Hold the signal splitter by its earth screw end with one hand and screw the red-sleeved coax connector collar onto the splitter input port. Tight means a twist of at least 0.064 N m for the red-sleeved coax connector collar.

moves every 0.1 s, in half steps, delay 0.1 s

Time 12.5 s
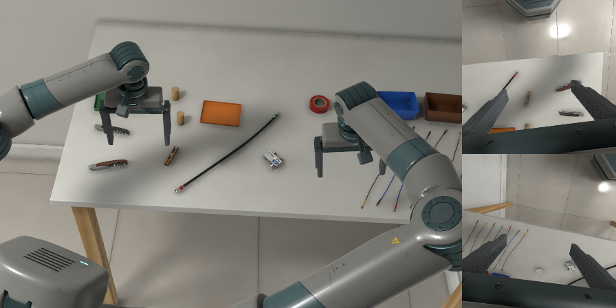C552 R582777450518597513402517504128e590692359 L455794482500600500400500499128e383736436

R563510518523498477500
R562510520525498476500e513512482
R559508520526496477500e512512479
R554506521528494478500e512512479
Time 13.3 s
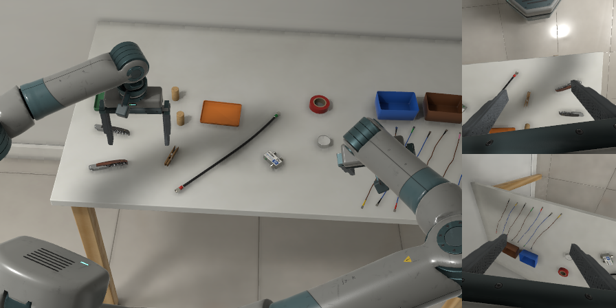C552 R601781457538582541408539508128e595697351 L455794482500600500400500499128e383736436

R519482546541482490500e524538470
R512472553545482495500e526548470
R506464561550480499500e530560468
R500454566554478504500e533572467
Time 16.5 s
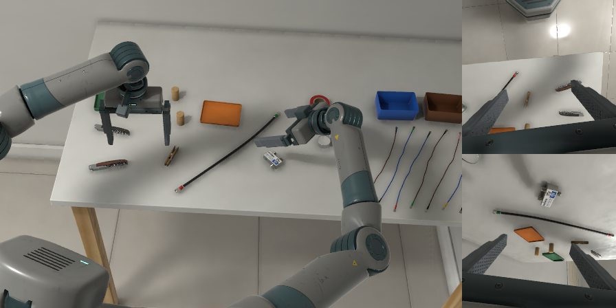C552 R540817514448574543435498424128e576780402 L455794482500600500400500499128e383736436

R488518504469508471500e440474568
R492508501474510471500e444476561
R496500502477510474500e446474555
R497496500479510475500
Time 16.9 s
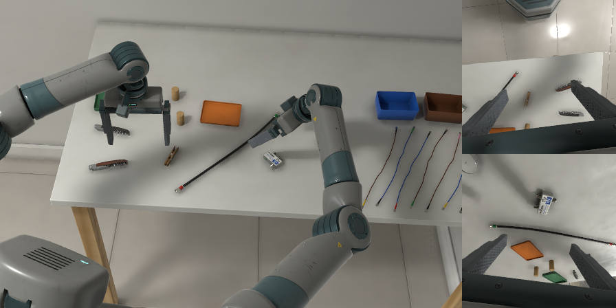C552 R539820515460586532432496427128e569777409 L455794482500600500400500499128e383736436

R500494500482510477500
R501490498485510480500e457480540
R500488497488508482500
R500488497490508486500
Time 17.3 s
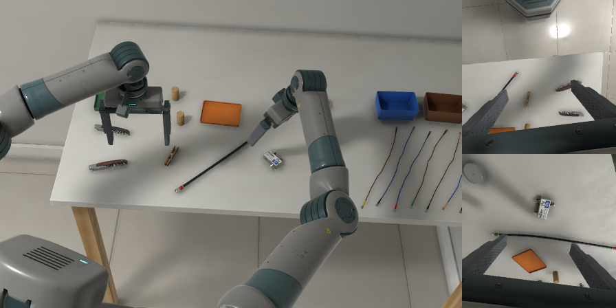C552 R539820516474593524428498431128e563773416 L455794482500600500400500499128e383736436

R500488497491506489500
R500490497494504491500
hold
R498496496
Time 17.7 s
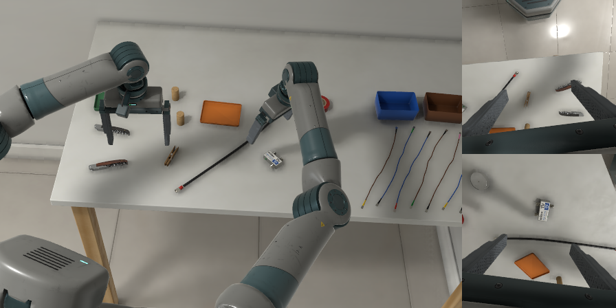C552 R539818516481596520425499434128e559771419 L455794482500600500400500499128e383736436

hold
hold
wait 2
R495496497
R493494495
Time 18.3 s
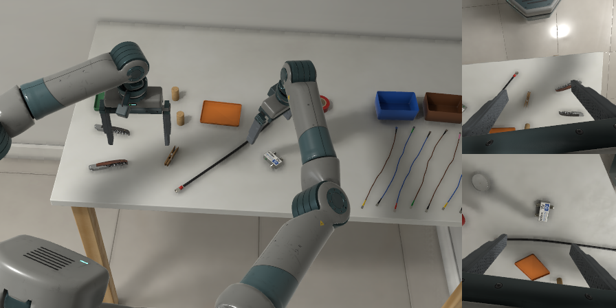C552 R539818516483597520425500434128e559770419 L455794482500600500400500499128e383736436

hold
hold
hold
R499510494500502500460 L500500497500510500460
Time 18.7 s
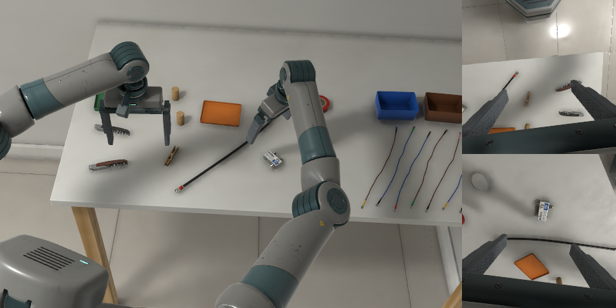C552 R539818516483597520425500434128e559771419 L455794482500600500400500499128e383736436

R500528493500502500460 L501504498500524500460
R501550491498502499460 L502508497499542502460
R501564491 L504512498496558502460
R500568493500500500460 L506514499495574504460
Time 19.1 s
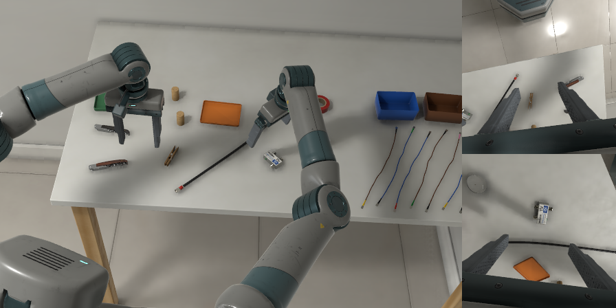C552 R539825515483597519424500435091e559774418 L455795482499600499402499518049e385737436

R499564494501500498460 L507516500495586504481
R499554494501500498464 L508518499495594504500e536508498
R498538496 L507520497495596504500
R498522496 L506520499497598505500
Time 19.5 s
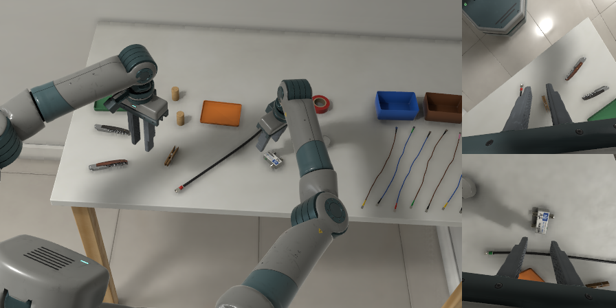C552 R539834514484597519424500434046e559778417 L457798483496600497419499558030e388739436

L507520500497598505500
L509520501497598505500
L509520501498598506500e531510498
L509520501499598504500e521504498
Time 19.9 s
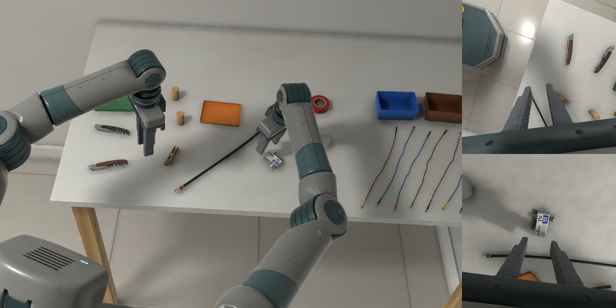C552 R539836514484597519424500435046e559779416 L458802483492600498463499593030e393740436

L508518503501598506500
L507518505503598507500
L508520506503598507500
L509520504503600507500
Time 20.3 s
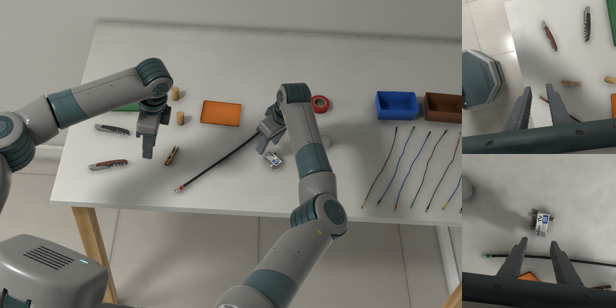C552 R539836514484597519424500435046e559779416 L460805484489599503518499598030e395741436

L510520503504600505500
L510518503504598505500e494504501
L512520504504598505500
L511518505505598503500
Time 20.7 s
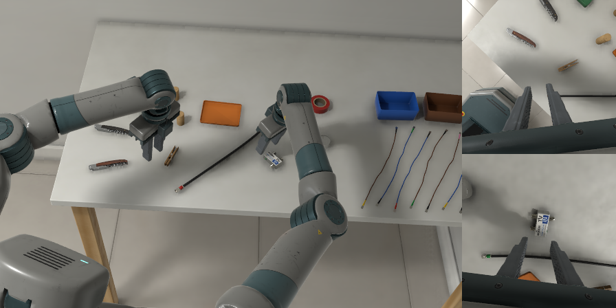C552 R539836514484597519424500434046e559779416 L462810485490599512573499568030e394742436

L514518505505598503500
L512520504506598502500
L515520503507598500500
L515520503507598497500e470514504
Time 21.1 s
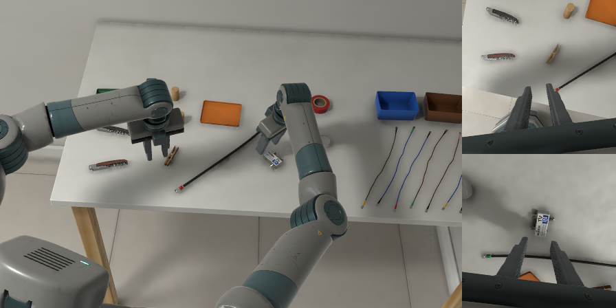C552 R539836514484597519424500435046e559779416 L465813486496598519597499525030e391743436

L516518502507598497500e469516502
L516518502507598497500
L516518499507594497500
L516516499506588499500
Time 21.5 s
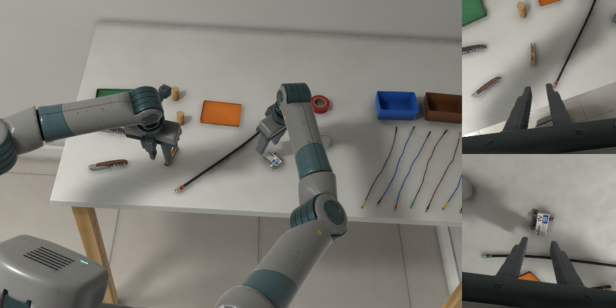C552 R539836514484597519424500435046e559779416 L468817487510597521593499463030e384747437

L511516498506578499500
L508512499506564499500
L507508497504548498500
hold
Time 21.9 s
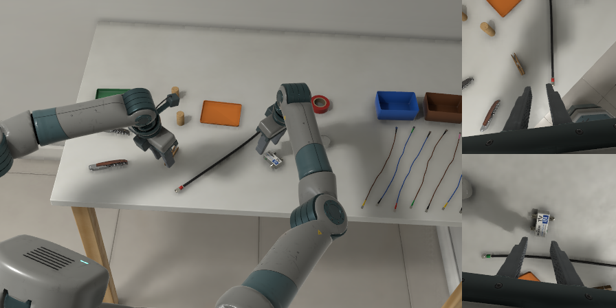C552 R539836514484597519424500435046e559779416 L470819487517597518573500432030e382750437

L500500497501512498500
hold
hold
L498496499500500500500
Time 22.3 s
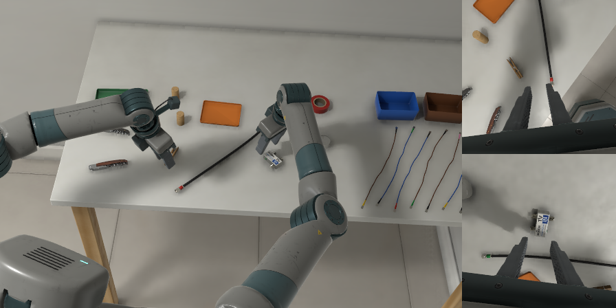C552 R539836514484597519424500435046e559779416 L470820487519597517567500426030e381751437

hold
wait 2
L498498496
hold
R497504498
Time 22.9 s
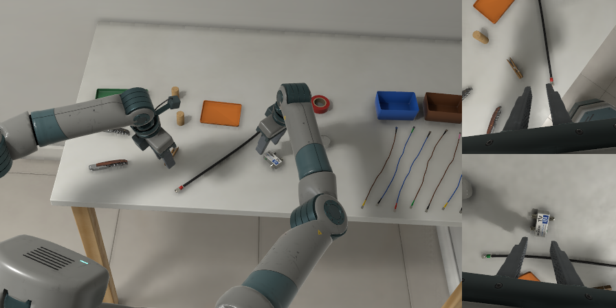C552 R539836514484597519424500435046e559779416 L470819487519597517567500426030e381751437

R496512499
R496522499
R494528501502500501500
R496532499
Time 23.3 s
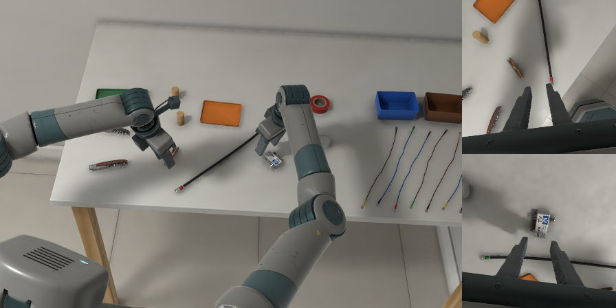C552 R539839515484597519424500434046e559780417 L470819487519597517567500426030e381751437

R496532499
R496526499
R497518500500500500500
hold
